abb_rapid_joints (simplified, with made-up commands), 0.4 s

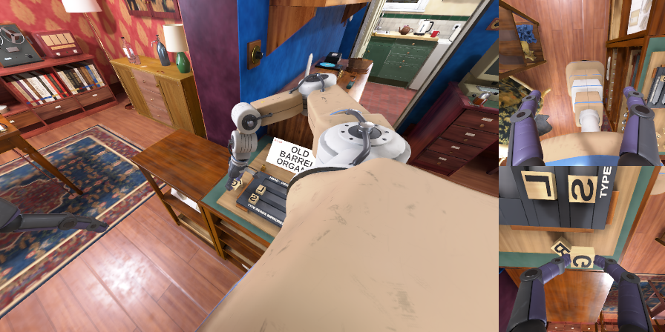R joints 81 71 -97 120 -69 -20 46, 340 -402 81, 21 0 -98, 0 100 0, 31, tips 0 -23 145, 0 24 146. L joints 133 -5 -102 85 -78 43 -90, 346 31 339, 0 0 -100, 0 -100 0, 126, tips 0 75 146, 0 -74 147. Torso joints 539. Base. Head -58 45. Camera 67 -71 611, 37 -60 -71, -85 -53 0
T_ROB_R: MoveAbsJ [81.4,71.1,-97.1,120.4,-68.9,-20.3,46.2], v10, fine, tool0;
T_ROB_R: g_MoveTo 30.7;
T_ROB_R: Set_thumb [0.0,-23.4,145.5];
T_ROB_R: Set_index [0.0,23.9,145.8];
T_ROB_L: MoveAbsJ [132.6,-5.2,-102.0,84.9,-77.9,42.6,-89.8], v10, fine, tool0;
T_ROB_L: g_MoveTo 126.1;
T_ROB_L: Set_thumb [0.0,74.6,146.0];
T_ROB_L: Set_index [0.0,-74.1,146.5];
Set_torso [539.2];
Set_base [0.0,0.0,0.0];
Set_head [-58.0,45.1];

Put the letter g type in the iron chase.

T_ROB_R: MoveAbsJ [81.4,70.5,-97.1,119.5,-68.9,-20.0,45.9], v300, fine, tool0;
T_ROB_R: g_MoveTo 15.9;
T_ROB_R: Set_thumb [0.0,-10.7,141.4];
T_ROB_R: Set_index [0.0,5.0,139.8];
T_ROB_L: MoveAbsJ [132.3,-5.5,-102.8,83.8,-77.8,42.9,-90.7], v300, fine, tool0;
Set_base [-107.1,-1.2,-0.1];
